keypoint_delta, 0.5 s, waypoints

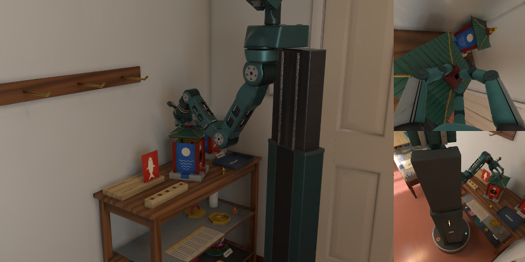R -47 502 2001, 20 62 76, 92 -39 8, 24, tips 0 -25 152, 8 4 145, -23 13 152. Base. Camera 782, 0 26 96, 100 1 0

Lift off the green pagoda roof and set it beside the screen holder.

R501452499514494502485506499t500515494i498499499m520489491 B500500500
